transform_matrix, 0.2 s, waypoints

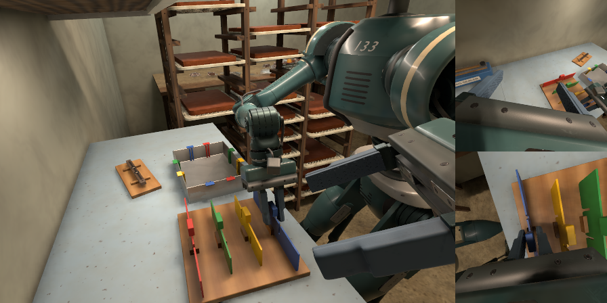R 324 156 874, -6 32 -95, 98 18 0, 22. L 349 417 1111, 87 -22 -44, -31 -94 -14, 110. Base. Camera 439 584 1261, -5 -89 -45, -99 8 -6
right matrix: -0.170 0.984 -0.055 0.324 0.932 0.178 0.316 0.156 0.321 0.002 -0.947 0.874; gripper: 0.022
left matrix: 0.383 -0.309 0.870 0.349 -0.255 -0.941 -0.221 0.417 0.888 -0.137 -0.440 1.111; gripper: 0.110
base: 0.000 0.000 0.000

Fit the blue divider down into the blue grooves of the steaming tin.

right matrix: -0.169 0.984 -0.055 0.324 0.931 0.178 0.318 0.156 0.322 0.003 -0.947 0.873; gripper: 0.002
